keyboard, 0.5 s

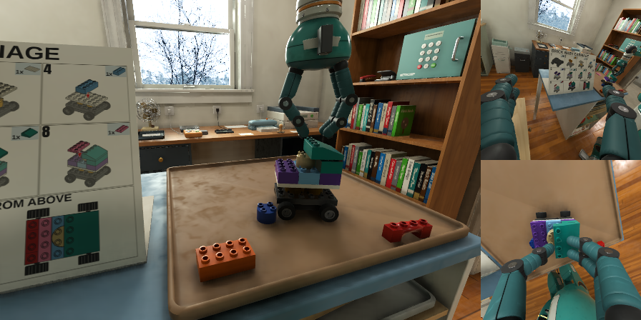R 119 52 348, 7 100 -1, 99 -7 -7, 18, tips 0 -18 146, 12 17 147, -12 17 147. L -543 -118 -197, 14 19 97, 97 -22 -10, 126, tips 0 75 145, 12 -74 147, -12 -74 147. Base. Head -45 17. Camera 1081, 0 29 96, 100 0 0

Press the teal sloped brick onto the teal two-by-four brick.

R> a1 f12 w1
